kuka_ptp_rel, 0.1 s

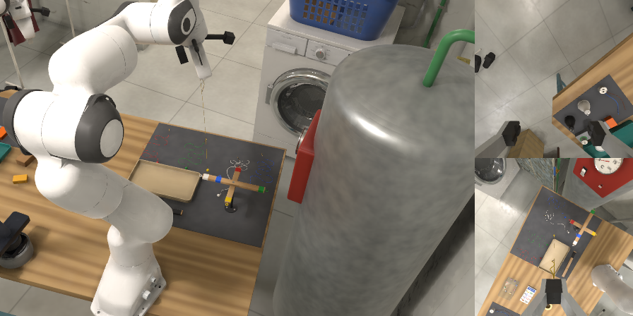R joints -13 -31 11 133 -7 69 -124, 483 -390 460, 15 -23 -96, -83 -55 0, 0. L joints -64 67 85 96 -69 79 -188, 722 419 227, 6 -2 -100, -62 -79 -2, 80. Camera -525 -775 1218, 68 17 -72, 32 -95 7

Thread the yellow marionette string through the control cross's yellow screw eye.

R: PTP_REL {A1 -0.99, A2 0.03, A3 0.71, A4 -1.41, A5 0.46, A6 0.80, A7 -1.89}
